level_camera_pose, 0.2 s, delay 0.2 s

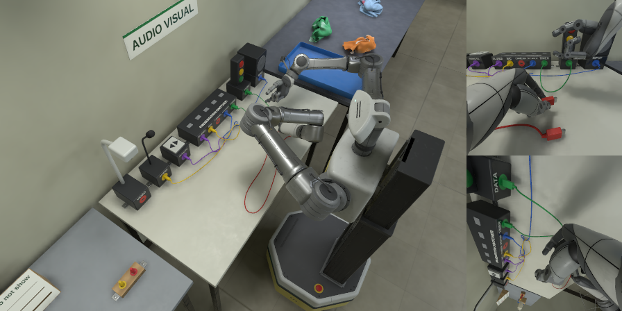R 172 1046 1177, -78 8 -62, 6 100 4, 22, tips 14 24 134, 16 78 135, 7 47 80, -11 44 71. L 265 1161 1074, 1 80 60, 95 18 -25, 0, tips 19 -50 133, 16 -71 135, 7 -48 68, -11 -46 60. Base. Camera 1206, 0 79 61, 100 0 0
R543762544422508438506600504022t500500500i500500500m500500500r500500500 L566790518501580560595518475000t500500500i500500500m500500500r500500500 B500500500

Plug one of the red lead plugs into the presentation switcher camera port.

Rt500499500 L566784519501580560595518475000t506462474i508543478r500501501
